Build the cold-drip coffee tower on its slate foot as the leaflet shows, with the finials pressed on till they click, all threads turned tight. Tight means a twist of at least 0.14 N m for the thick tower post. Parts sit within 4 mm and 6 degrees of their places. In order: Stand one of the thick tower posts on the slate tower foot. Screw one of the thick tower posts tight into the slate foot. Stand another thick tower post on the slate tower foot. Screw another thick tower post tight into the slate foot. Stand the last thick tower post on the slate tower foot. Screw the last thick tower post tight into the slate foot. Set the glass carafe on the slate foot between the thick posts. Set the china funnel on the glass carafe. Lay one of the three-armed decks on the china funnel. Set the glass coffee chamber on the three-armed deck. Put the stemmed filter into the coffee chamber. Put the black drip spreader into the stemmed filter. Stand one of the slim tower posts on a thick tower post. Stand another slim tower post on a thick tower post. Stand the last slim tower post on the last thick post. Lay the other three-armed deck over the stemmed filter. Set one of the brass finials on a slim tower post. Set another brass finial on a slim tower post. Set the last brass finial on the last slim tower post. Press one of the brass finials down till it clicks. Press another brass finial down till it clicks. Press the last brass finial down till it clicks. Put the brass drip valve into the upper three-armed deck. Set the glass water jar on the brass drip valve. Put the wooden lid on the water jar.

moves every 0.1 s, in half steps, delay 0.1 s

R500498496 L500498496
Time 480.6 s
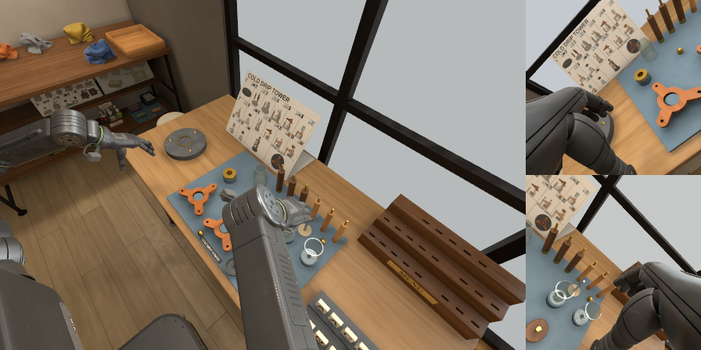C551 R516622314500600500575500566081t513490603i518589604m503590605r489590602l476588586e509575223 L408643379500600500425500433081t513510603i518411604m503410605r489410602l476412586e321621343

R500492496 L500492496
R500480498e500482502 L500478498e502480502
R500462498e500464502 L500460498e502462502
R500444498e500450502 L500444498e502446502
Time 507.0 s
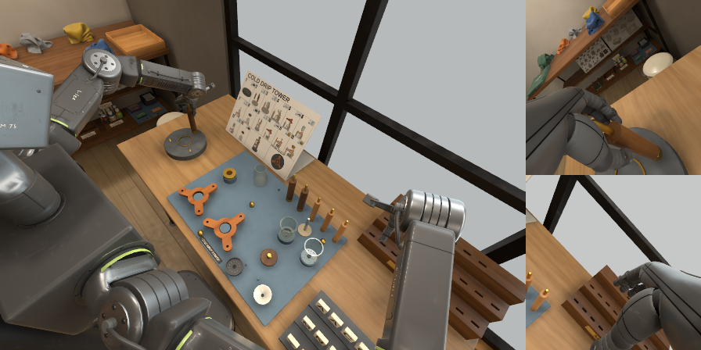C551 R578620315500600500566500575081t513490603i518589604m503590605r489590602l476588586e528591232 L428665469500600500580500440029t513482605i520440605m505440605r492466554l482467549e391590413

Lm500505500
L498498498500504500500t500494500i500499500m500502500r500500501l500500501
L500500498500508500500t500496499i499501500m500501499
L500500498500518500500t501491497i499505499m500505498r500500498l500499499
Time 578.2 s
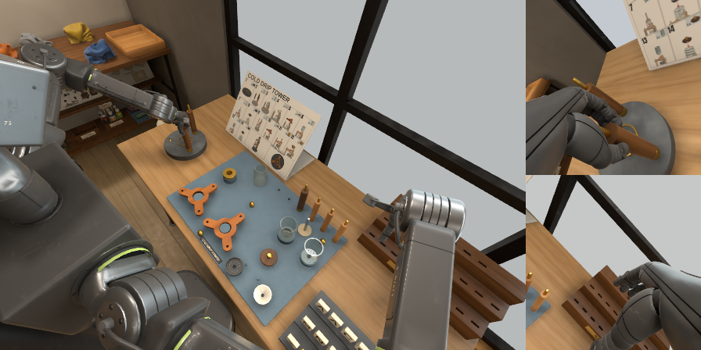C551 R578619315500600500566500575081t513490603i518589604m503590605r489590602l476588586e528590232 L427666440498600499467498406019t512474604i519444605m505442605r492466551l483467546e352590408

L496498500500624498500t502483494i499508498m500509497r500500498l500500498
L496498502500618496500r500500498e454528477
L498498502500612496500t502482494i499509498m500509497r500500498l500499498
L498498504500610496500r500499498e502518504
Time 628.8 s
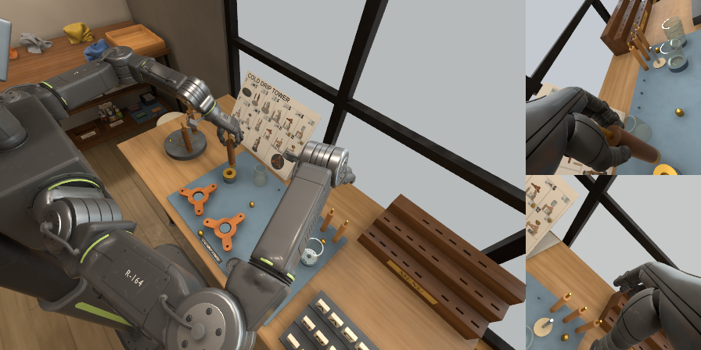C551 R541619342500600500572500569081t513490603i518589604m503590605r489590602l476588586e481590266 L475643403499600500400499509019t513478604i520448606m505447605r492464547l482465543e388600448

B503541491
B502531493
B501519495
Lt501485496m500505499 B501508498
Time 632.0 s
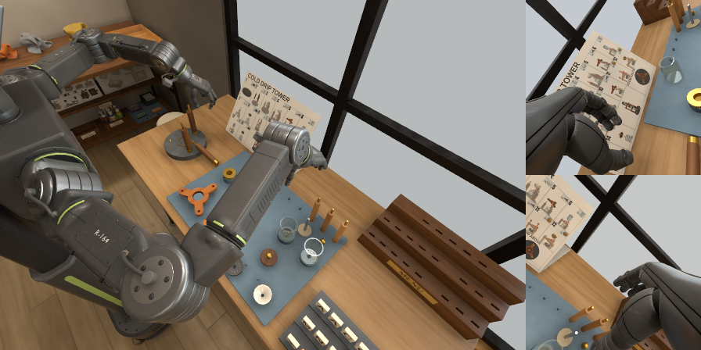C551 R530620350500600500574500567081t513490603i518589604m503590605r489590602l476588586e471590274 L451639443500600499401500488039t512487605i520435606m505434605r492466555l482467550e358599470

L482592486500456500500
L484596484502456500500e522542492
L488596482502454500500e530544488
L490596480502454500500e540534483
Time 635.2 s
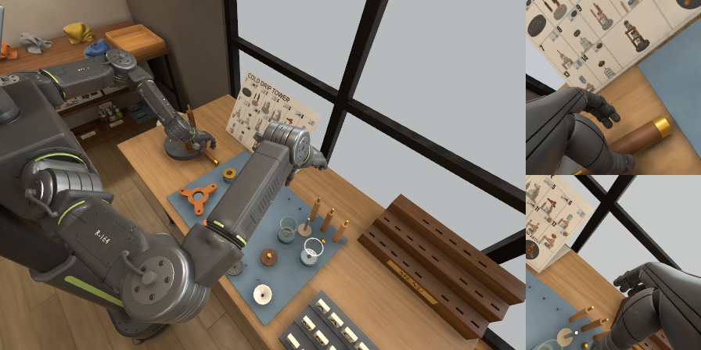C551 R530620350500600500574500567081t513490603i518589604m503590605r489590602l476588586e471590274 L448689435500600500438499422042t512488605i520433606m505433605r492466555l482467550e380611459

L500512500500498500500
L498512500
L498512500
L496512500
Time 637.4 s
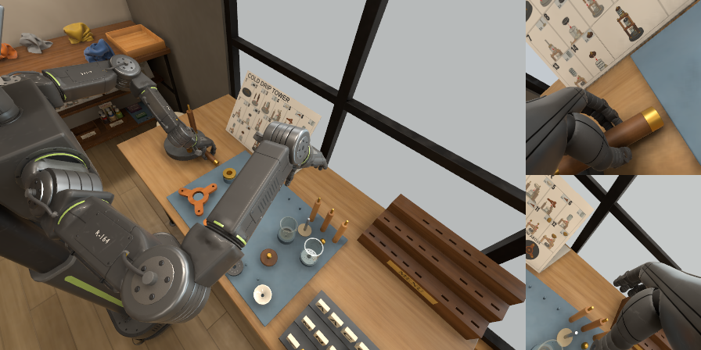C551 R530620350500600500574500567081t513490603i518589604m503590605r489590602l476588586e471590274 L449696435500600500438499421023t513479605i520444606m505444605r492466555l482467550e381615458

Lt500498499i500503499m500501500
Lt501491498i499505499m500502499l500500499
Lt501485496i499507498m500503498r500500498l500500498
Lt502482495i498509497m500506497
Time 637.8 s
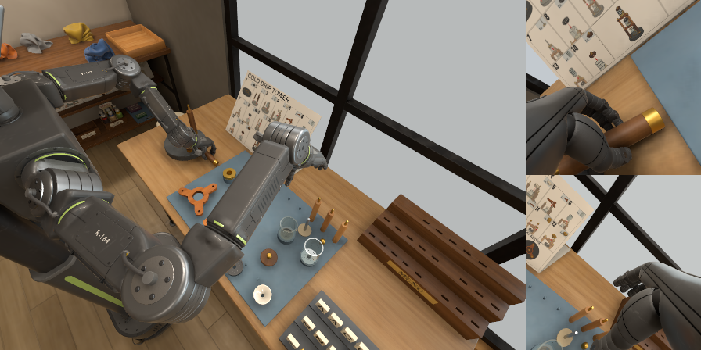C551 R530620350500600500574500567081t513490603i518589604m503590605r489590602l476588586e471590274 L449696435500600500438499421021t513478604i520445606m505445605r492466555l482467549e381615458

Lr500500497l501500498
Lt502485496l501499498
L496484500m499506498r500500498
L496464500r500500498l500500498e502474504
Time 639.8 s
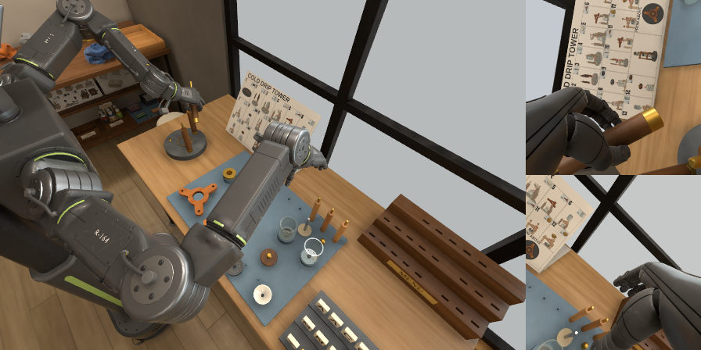C551 R530620350500600500574500567081t513490603i518589604m503590605r489590602l476588586e470590274 L437646455492587549401500484020t512477604i520445606m505445605r491465547l482465543e358572465

L450470525528538502500e414524527
L444482521528536500500e408540529
L440500515526536498500e406554527
L438516509526538498500e408562521
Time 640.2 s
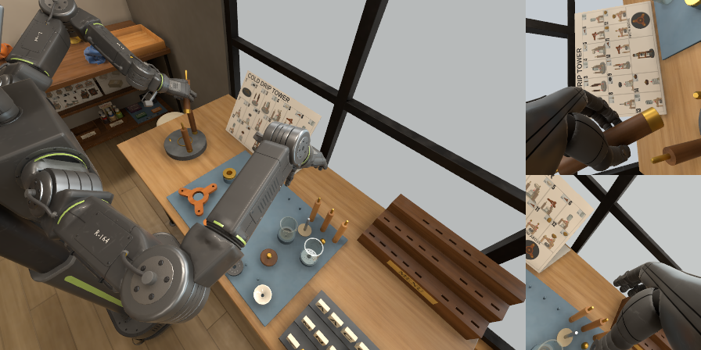C551 R530620350500600500574500567081t513490603i518589604m503590605r489590602l476588586e471590274 L429640459505577564400500507020t512477604i520445606m505445605r491465547l482465543e342577469

L438530501526538496500e406576517
L440540493526538494500e402588511
L442548489526538492500e404590501
L442554489526538490500e402586489
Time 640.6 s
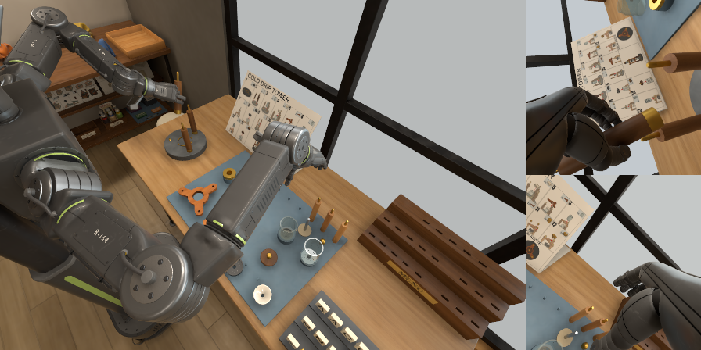C551 R530620350500600500574500567081t513490603i518589604m503590605r489590602l476588586e471590274 L420645460523566572405500530020t513477604i520445606m505445605r491465547l482465543e325591472

Re502502502 L444558487526538488500e402576479
L444562487524538488500e402570469
L446564487524538486500
L446566489522538484500
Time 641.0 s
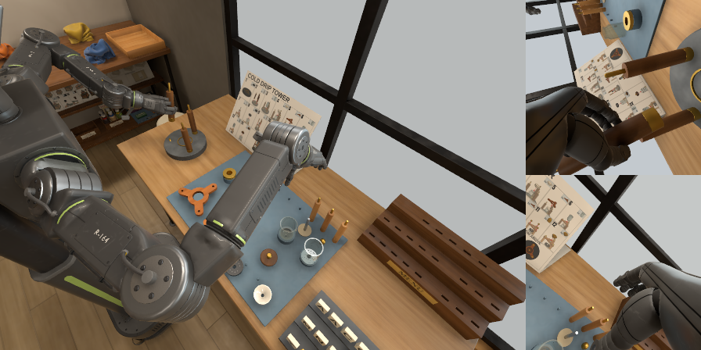C551 R530620350500600500574500567081t513490603i518589604m503590605r489590602l476588586e471591274 L411655458544552573414500551020t513477604i520445606m505445605r491465547l482465543e308604467

L450572489522538484500
L452580491520536484500
L460580491518532486500
L472570492512526490500t500486496i499510497r500499500
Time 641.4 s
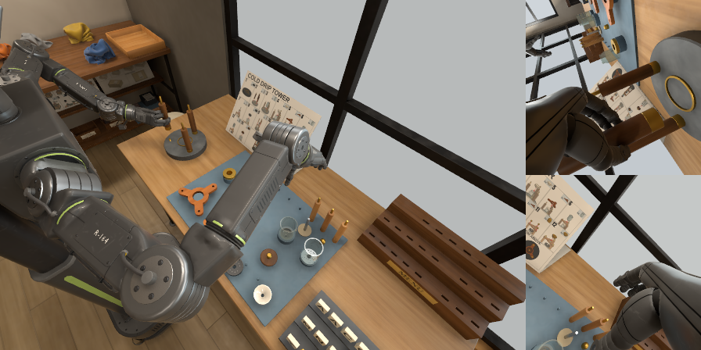C551 R530620350500600500574500567081t513490603i518589604m503590605r489590602l476588586e471591275 L404667456564537568427500568020t513477604i520445606m505445605r491465547l482465543e299609462

L484548494506516494500
L494524496
hold
L498500498502502500500
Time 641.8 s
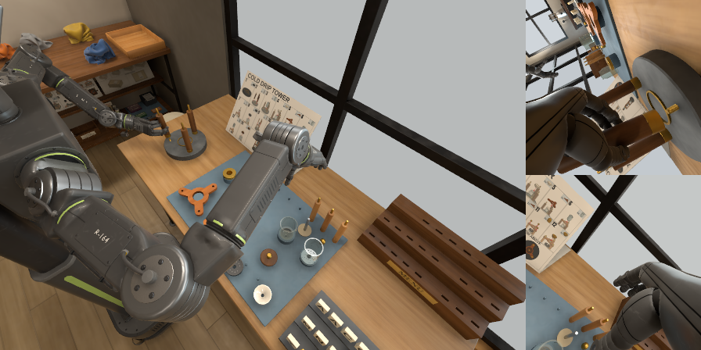C551 R530620351500600500574500567081t513490603i518589604m503590605r489590602l476588586e471591275 L401675455571532563434500575019t511477604i520445606m505445605r491464547l482465543e301612463

hold
hold
hold
L500500500496500500500t503486496
L502504500490500500500
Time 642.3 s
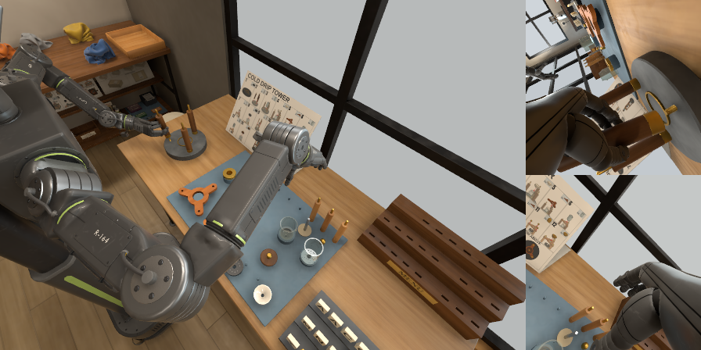C551 R530620350500600500574500567081t513490603i518589604m503590605r489590602l476588586e471591275 L401675455571532563434500575019t511477604i520445606m505445605r491464547l482465543e300612463

L504506500486500500500
L502506500
L500506500
L498508500
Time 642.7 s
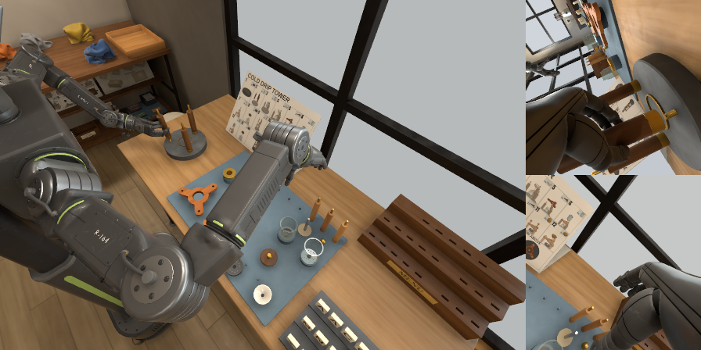C551 R530620350500600500574500567081t513490603i518589604m503590605r489590602l476588586e471591275 L402677455571536560434504575019t512477604i520445606m505446605r491464547l482465543e301612463

L498512498
L498512498
L498512500
L498512502
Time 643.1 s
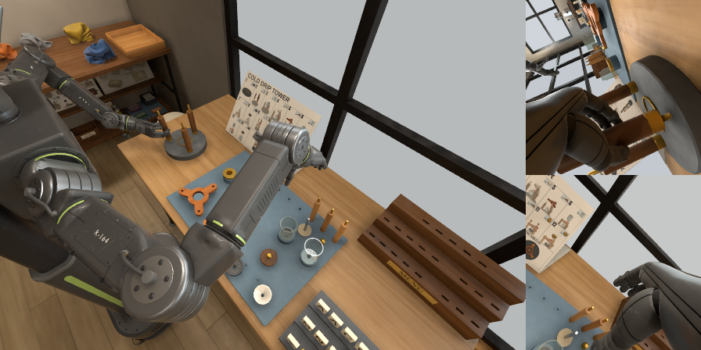C551 R530620350500600500574500567081t513490603i518589604m503590605r489590602l476588586e471591275 L402679455571536560434505575019t512477604i520445606m505446605r491464547l482465543e303613464

L498514502
L498512502
L498508502
L496496498
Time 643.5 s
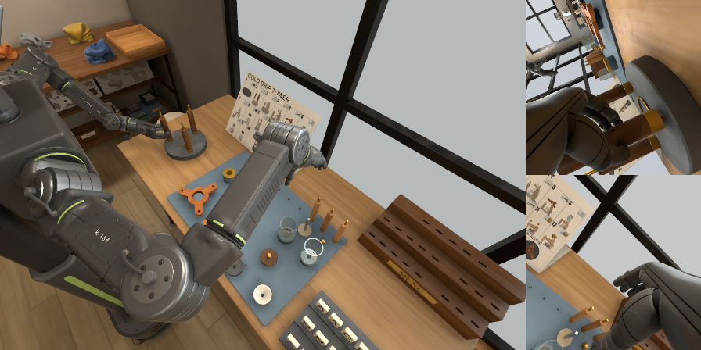C551 R530620351500600500574500567081t513490603i518589604m503590605r489590602l476588586e471591275 L402681456571536560434505575019t512478604i520446605m505446605r491464547l482465543e304614464

hold
hold
hold
hold
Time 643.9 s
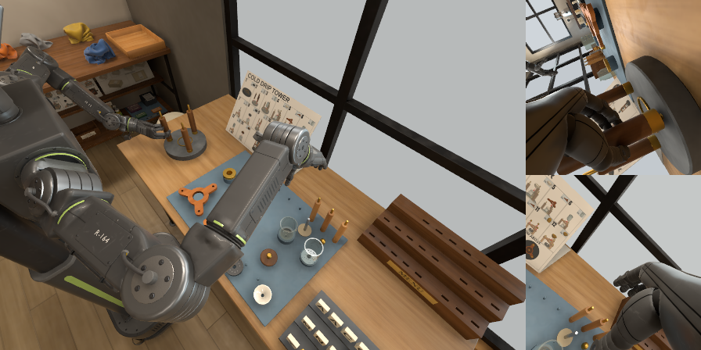C551 R530620350500600500574500567081t513490603i518589604m503590605r489590602l476588586e471591275 L402681456571536560434505575019t512478604i520446606m505446605r491464547l482465543e303614464

hold
L498498496t501492499i499505499m500503499
Lt500499500i500501500m500501500
L496498496500500498500t500501500i500499500m500499500
Lt500501500i500498500m500498500
Lt500501500i500498500m500497500
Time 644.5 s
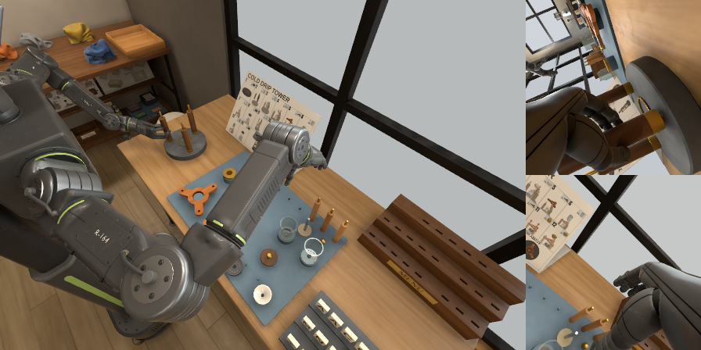C551 R530620350500600500574500567081t513490603i518589604m503590605r489590602l476588586e471591274 L402681455571536560434505575023t512480605i520444606m505445605r491464547l482465543e303614464

Lt500502500i500497500m500497500
Lt500507500i500491500m500492500r500500501l500501502
L500500500t501511500i500488500m500489500r500501503l500502505
Lt501508500r500503504l500501504
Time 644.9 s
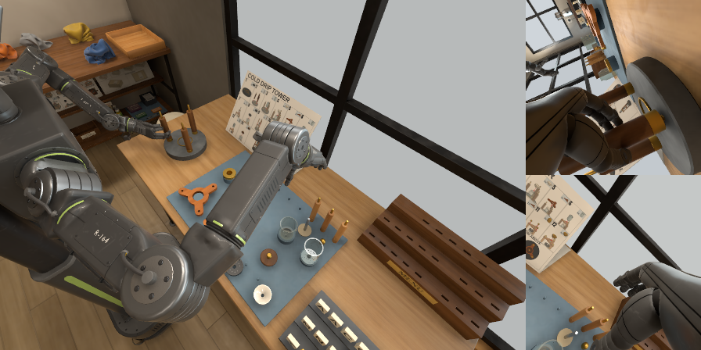C551 R530620350500600500574500567081t513490603i518589604m503590605r489590602l476588586e471591275 L402680455571536560434505575033t512484605i520438606m505439605r491464548l482466544e303614464

Lr500502505l500500502
Lr500500503l501500501
Lr500500503l501500501
hold
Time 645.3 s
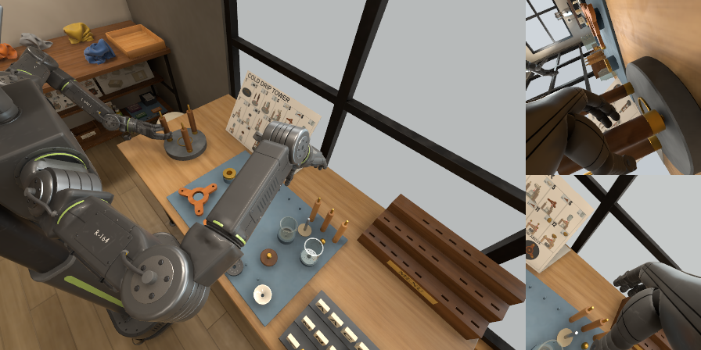C551 R530620350500600500574500567081t513490603i518589604m503590605r489590602l476588586e471591275 L402681455571536560434505575047t513490605i520431606m505432605r492466553l482467547e303614464

Lr500500502l500500501
Ll500500501
Lr500500501l500500501
Lr500500501l500500501
hold
R498496498 L498496500
R498488498e500490502 L498488500e500490500
R498476500e500476502 L498476498l501500501e502476500
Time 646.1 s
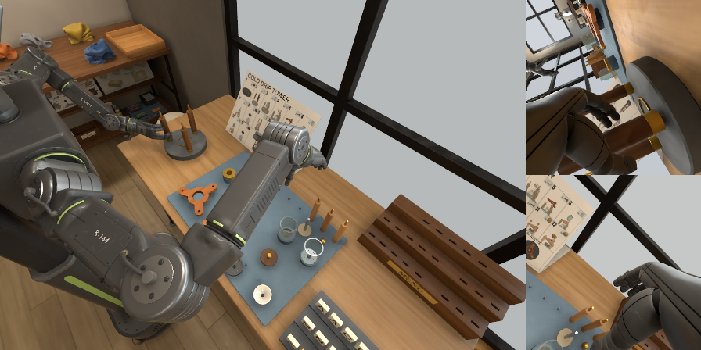C551 R530619350500600500574500567081t513490603i518589604m503590605r489590602l476588586e471590275 L402680455571536560434505575047t513491605i520431606m505432605r492466555l482467549e303613464

R498462500e502460502 L498462498e502462500
R498448500e500448502 L498450498e502450500
R496436498e500442502 L498438500e496444500
R496438498e500448502 L498440500e494448498
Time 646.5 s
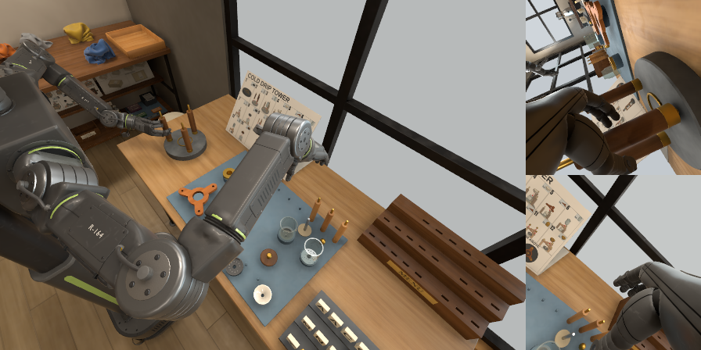C551 R530612350500600500574500567081t513490603i518589604m503590605r489590602l476588586e471582275 L402673455571536560434505575047t513491605i520431606m505432605r492466556l482467550e303605464

R498442498e502452502 L498442500e494450498
R498448500e502450502 L498448498e500450500
R498448500e502446502 L498448498e502448502
R498450500e500448500 L498450498e504450502
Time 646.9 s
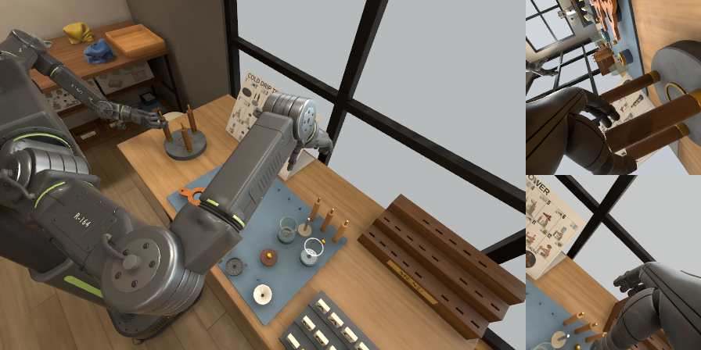C551 R530601350500600500574500567081t513490603i518589604m503590605r489590602l476588586e471574275 L402662455571536560434505575047t513491605i520431606m505432605r492466556l482467550e302596464

R498448498e500450502 L498450500e502452500
R498450498e500452502 L498452500e502454500
R498454498e500454502 L498454500e502456500
R498456500e502456502 L498456498e502458500
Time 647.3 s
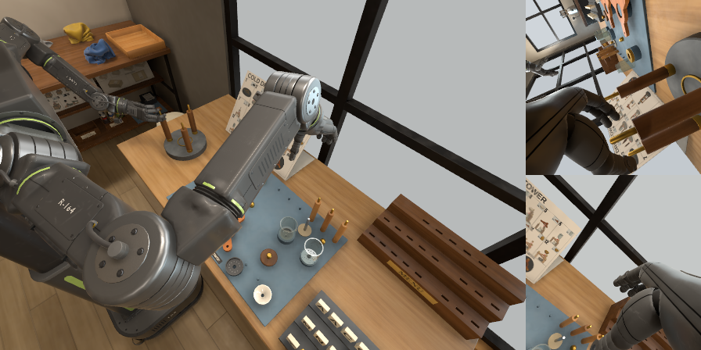C551 R530593350500600500574500567081t513490603i518589604m503590605r489590602l476588586e471565275 L402654455571536560434505575047t513491605i520431606m505432605r492466556l482467550e302588464

R498454500e502454502 L498452498e502454500
R498450498e500450500 L498450500e502452500
R496450498e500450500 L498452500e502452502
R496452498e500452500 L498454500e502456500
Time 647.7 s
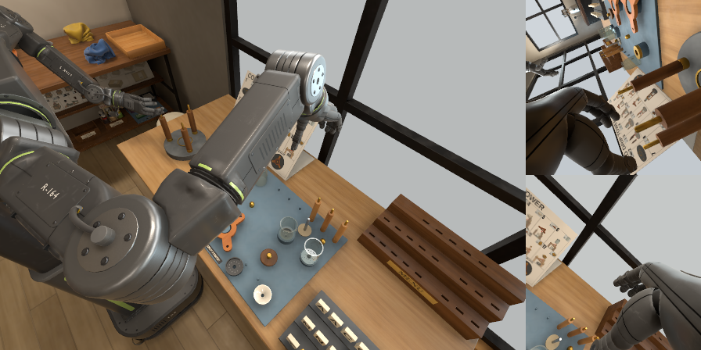C551 R530586350500600500574500567081t513490603i518589604m503590605r489590602l476588586e471557275 L402647455571536560434505575047t513491605i520431606m505432605r492466556l482467550e302580464

R496454500e502452502 L498454498e504454502
R498460500e500454500 L498460498e508456502
R498470498e500462500 L498472498e510466504
hold
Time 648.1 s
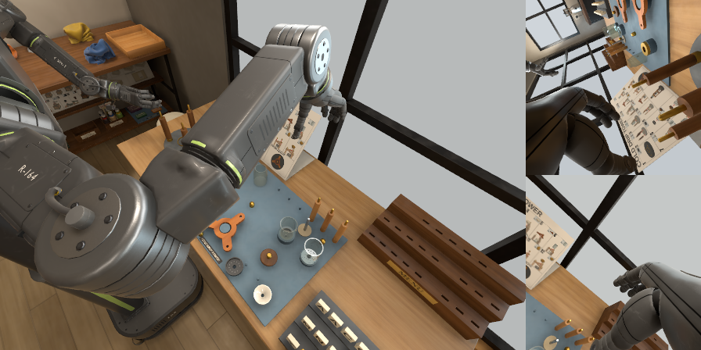C551 R530578350500600500574500567081t513490603i518589604m503590605r489590602l476588586e471549275 L402639455571536560434505575047t513491605i520431606m505432605r492466556l482467550e303572464

R498494498 L498494500
hold
hold
hold
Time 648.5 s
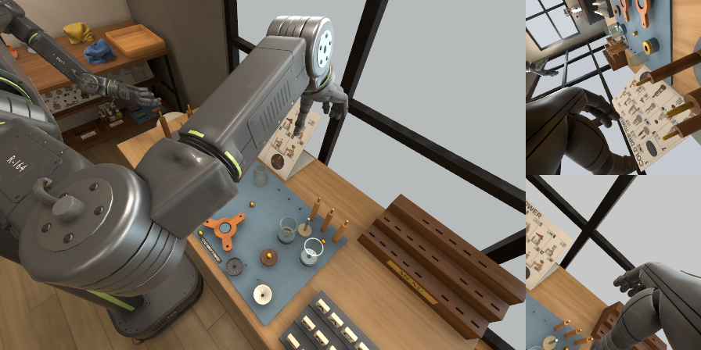C551 R530577350500600500574500567081t513490603i518589604m503590605r489590602l476588586e471548275 L402638455571536560434505575047t513491605i520431606m505432605r492466556l482467550e303571464

hold
L502496502498496500500
L510490510492490498500
L520480522484482494500
L529470536476474490500
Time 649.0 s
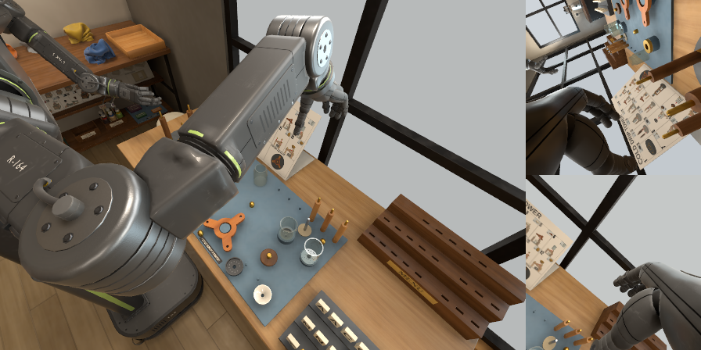C551 R530577350500600500574500567081t513490603i518589604m503590605r489590602l476588586e471548275 L403638457569537562432507573047t513491605i520431606m505432605r492466556l482467550e304572464

L537462547466466488500e522492512
L543456555458458487500e530488516
L547450563450450487500e540482519
L545446565444444487500i500501500e542478519
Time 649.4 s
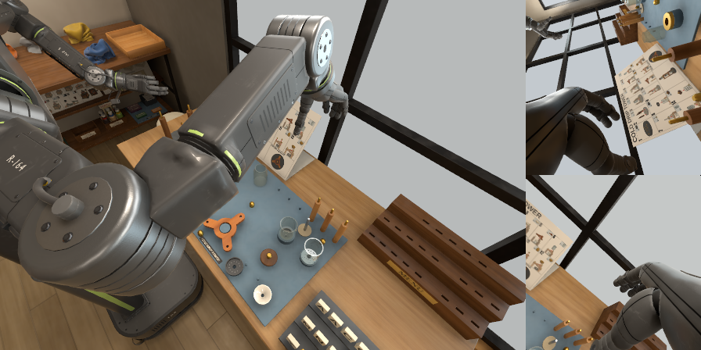C551 R530577350500600500574500567081t513490603i518589604m503590605r489590602l476588586e471548275 L411630467557549567418529549047t513491605i520431606m505432605r492466556l482467550e309570467

L543446565440440487500e544476519
L537446557436438487500e546472517
L531448550434436489500e546466517
L525452536432436493500e550456517
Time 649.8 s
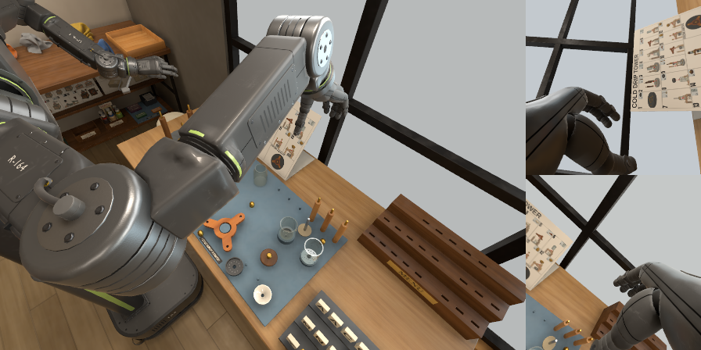C551 R530577350500600500574500567081t513490603i518589604m503590605r489590602l476588586e471548274 L417623476540567563411545509046t513491605i520432606m505432605r492466556l482467550e316565470

L516456522432436497500e550454515
Re502498504 L508458506434440501500e546448511
L500460490436444505500e540446507
L494464478442448509500e538444505
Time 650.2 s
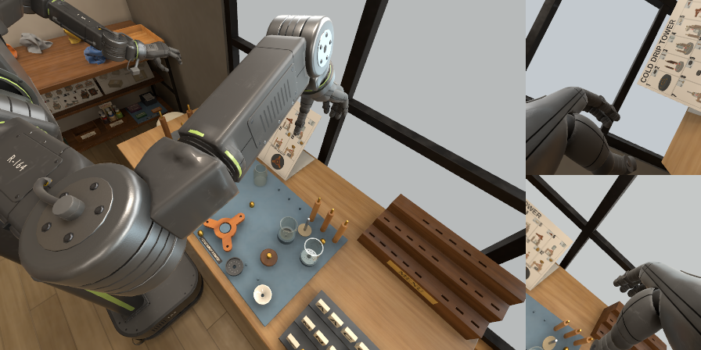C551 R530577350500600500574500567081t513490603i518589604m503590605r489590602l476588586e471548274 L419616479520590538420537453046t513490605i520432606m505432605r492466556l482467550e323557472

L490466468446454511500e538448501
L485468462452460513500e530452500
L483470460458466515500e528458498
L483474462466472514500e522462498
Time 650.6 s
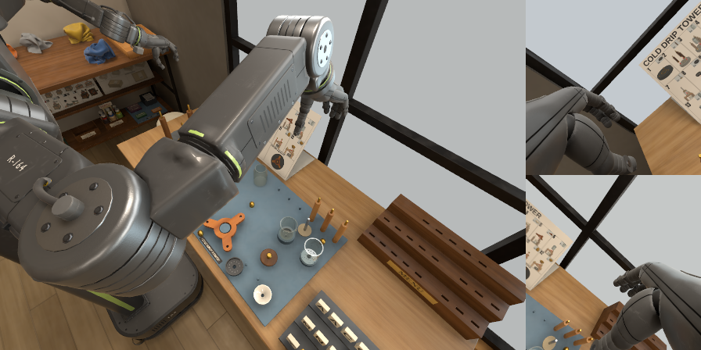C551 R530577350500600500574500567081t513490603i518589604m503590605r489590602l476588586e471548274 L417611474508598515432517429046t513490605i520432606m505432605r492466556l482467550e328548472

L484480466474478512500e518470498
L488484476482486508500e512480498
L492490484490492506500e508490500
Le506494500
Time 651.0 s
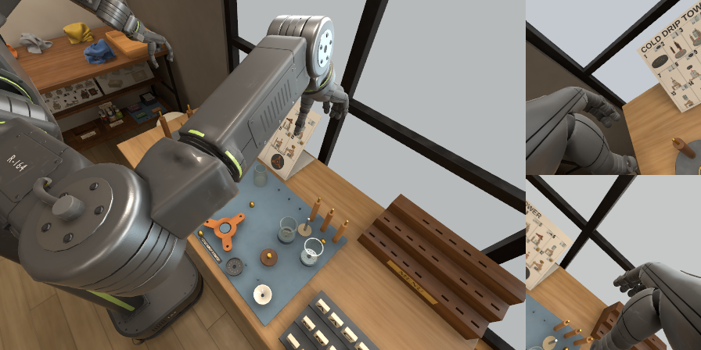C551 R530577350500600500574500567081t513490603i518589604m503590605r489590602l476588586e471548274 L415608468501600501441501419046t513490605i520432606m505432605r492466556l482467550e330544471

L496498498
hold
hold
L486492488
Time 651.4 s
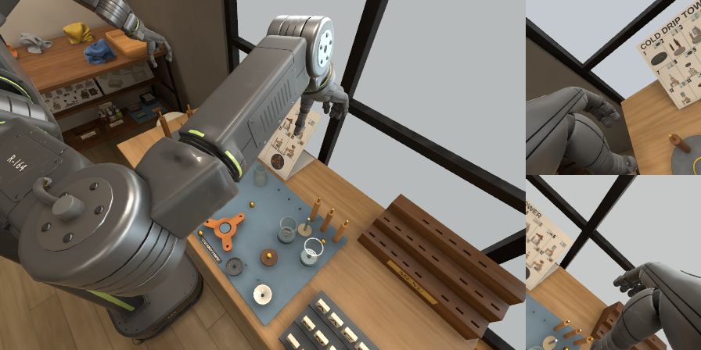C551 R530577350500600500574500567081t513490603i518589604m503590605r489590602l476588586e471548274 L415608467500600500442500419046t513490605i520432606m505432605r492466556l482467550e331544471

L472488476500496500500
L449490457500494500500
L435496443500492500500
L435504445498492500500e470502496
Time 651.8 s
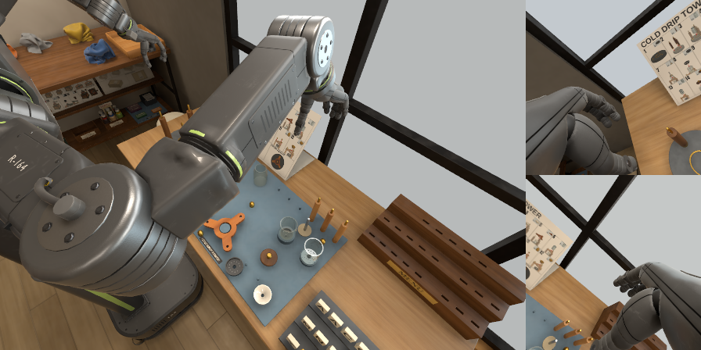C551 R530577350500600500574500567081t513490603i518589604m503590605r489590602l476588586e471548274 L408606461500600500444500417046t513490605i520432606m505432605r492466556l482467550e326545471

L449510457498492500500e480496498
L470510474e494492498
L486506488
hold
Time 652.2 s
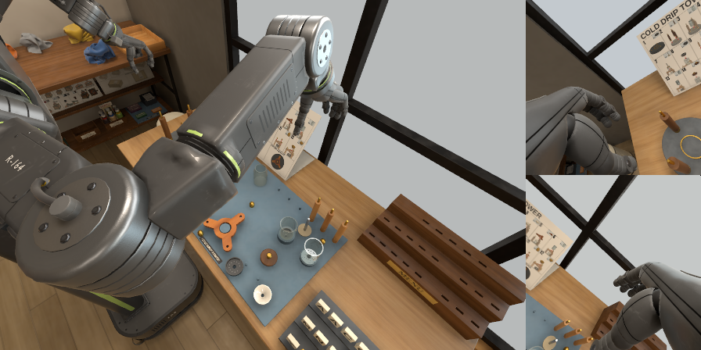C551 R530577350500600500574500567081t513490603i518589604m503590605r489590602l476588586e471548274 L402608455500600499447500415046t513490605i520432606m505432605r492466556l482467550e324544471

hold
hold
hold
hold
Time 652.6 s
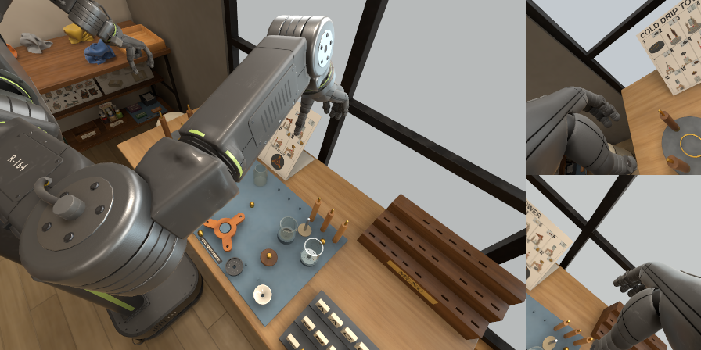C551 R530577350500600500574500567081t513490603i518589604m503590605r489590602l476588586e471548274 L402608455500600499447499415046t513490605i520432606m505432605r492466556l482467550e324544470

R496502500 L496502498
R498510500e502512502 L498510500e500512500
R498522500e502526502 L498524500e500524500
R498536498e502542502 L498538500e500540500
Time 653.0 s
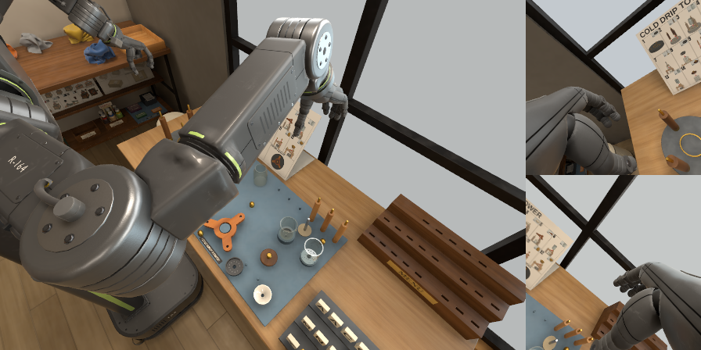C551 R530579350500600500574500567081t513490603i518589604m503590605r489590602l476588586e471550274 L402610455500600499447499415046t513490605i520432606m505432605r492466556l482467550e324546470

R496550500e502550502 L498550500e502550500
R496562498e500556500 L498562498e504560502
R496566500e500558500 L498566498e504562502
R498562500e502558500 L496564500e502560502
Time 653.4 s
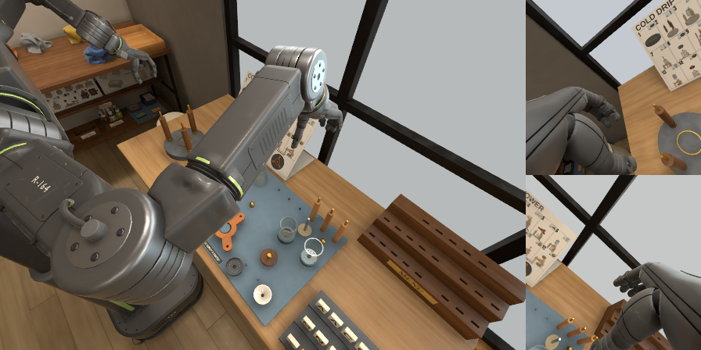C551 R530590350500600500574500567081t513490603i518589604m503590605r489590602l476588586e471559274 L402620455500600499447499415046t513490605i520432606m505432605r492466556l482467550e324555471

R498550500e502550502 L496552500e500550500
R496546498e502548502 L496548500e500548500
R496546498e500548502 L498548498e502548500
R496550498e502550502 L498550498e502552500
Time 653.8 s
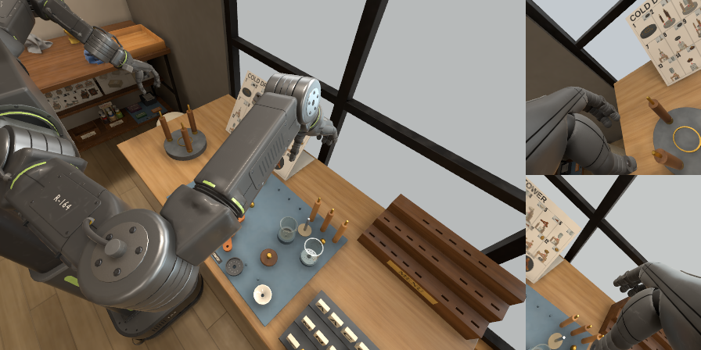C551 R530599350500600500574500567081t513490603i518589604m503590605r489590602l476588586e471569274 L402629455500600499447499415046t513490605i520432606m505432605r492466556l482467550e324564471

R498550500e502552502 L498550500e500552500
R498548500e502550502 L498548500e500552500
R498550500e502550502 L498550500e500552500
R496548500e502550502 L496550498e500552500
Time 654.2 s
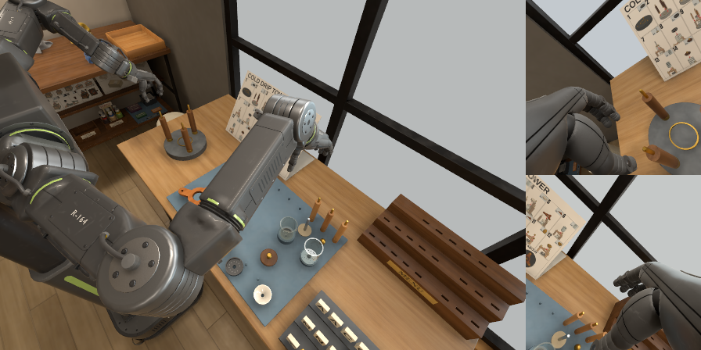C551 R530608350500600500574500567081t513490603i518589604m503590605r489590602l476588586e471578274 L402638455500600499447499415046t513490605i520432606m505432605r492466556l482467550e324573471

R496548500e502550502 L496550498e500552500
R496548500e502548502 L498548500e500550500
R498544498e502548502 L498546500e500548500
R498536498e502544504 L498538500e498544498
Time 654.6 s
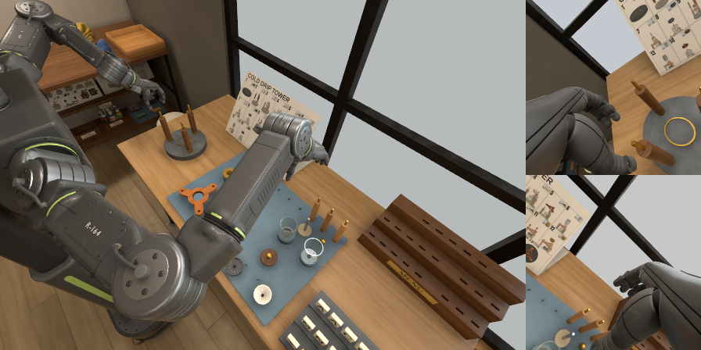C551 R530617350500600500574500567081t513490603i518589604m503590605r489590602l476588586e471586274 L402647455500600499447499415046t513490605i520432606m505432605r492466556l482467550e324582471

R498522498e502532504 L498524500e500530498
R496510500
hold
hold
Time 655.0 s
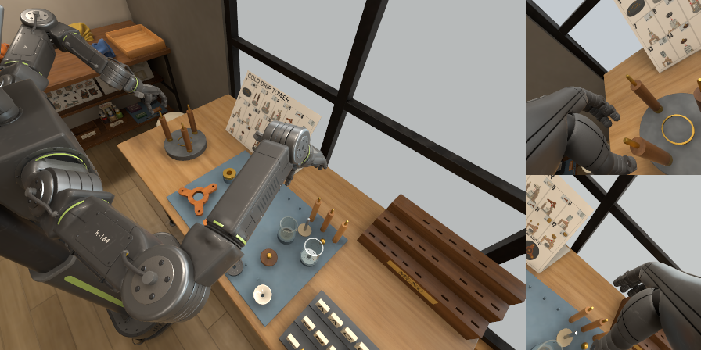C551 R530619350500600500574500567081t513490603i518589604m503590605r489590602l476588586e471591274 L402650455500600499447499415046t513490605i520432606m505432605r492466556l482467550e324586470

hold
L498518498t500498500i500502500m500502500
L498538498t500495500i500505500m500505500
L498556500i500505500
L498566500t500496500i500505500m500505500
